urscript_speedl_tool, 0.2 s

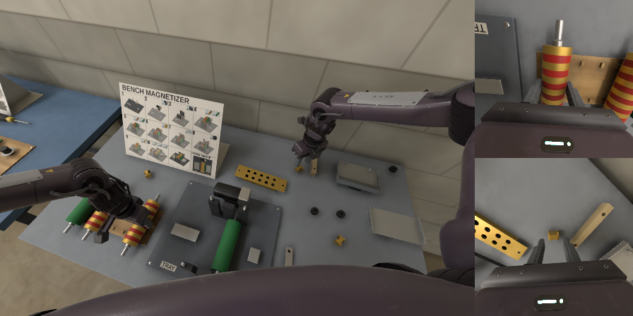R 255 624 433, 0 100 0, 93 0 37, 37. L -321 653 207, 0 100 0, -95 0 31, 48. Base. Camera 1508, 0 81 59, 100 0 0

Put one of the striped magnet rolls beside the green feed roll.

speedl(in_tool([0.000, 0.000, 0.000, 0.00, 0.00, 0.00]), a=5) # right
rq_move(170) # right
speedl(in_tool([0.000, 0.000, 0.000, 0.00, 0.00, 0.00]), a=5) # left
rq_move(168) # left
set_base([0.000, 0.000, 0.00])
